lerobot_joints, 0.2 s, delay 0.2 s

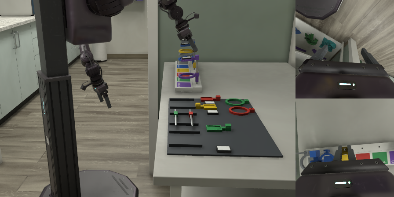R joints 110 -6 -127 71 -70 2 19, 617 -34 960, 42 -28 -86, -54 -84 0, 17. L joints 42 66 -126 112 12 -44 96, 220 269 637, 30 0 -96, 0 100 0, 110. Torso joints 729. Base. Camera -431 -1476 1305, 44 83 -33, 88 -47 -1
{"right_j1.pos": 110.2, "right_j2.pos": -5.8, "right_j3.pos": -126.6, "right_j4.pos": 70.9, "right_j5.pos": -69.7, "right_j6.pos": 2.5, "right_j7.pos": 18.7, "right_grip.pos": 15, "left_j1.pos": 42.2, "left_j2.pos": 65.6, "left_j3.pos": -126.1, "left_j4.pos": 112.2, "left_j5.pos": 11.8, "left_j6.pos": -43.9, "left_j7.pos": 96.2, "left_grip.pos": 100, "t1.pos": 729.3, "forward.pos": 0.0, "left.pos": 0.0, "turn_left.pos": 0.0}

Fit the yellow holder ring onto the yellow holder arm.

{"right_j1.pos": 102.2, "right_j2.pos": -6.2, "right_j3.pos": -126.8, "right_j4.pos": 67.4, "right_j5.pos": -68.0, "right_j6.pos": -3.6, "right_j7.pos": 18.0, "right_grip.pos": 0, "left_j1.pos": 41.6, "left_j2.pos": 64.4, "left_j3.pos": -126.1, "left_j4.pos": 110.7, "left_j5.pos": 12.1, "left_j6.pos": -43.6, "left_j7.pos": 96.7, "left_grip.pos": 100, "t1.pos": 736.4, "forward.pos": 0.0, "left.pos": -0.1, "turn_left.pos": 0.0}
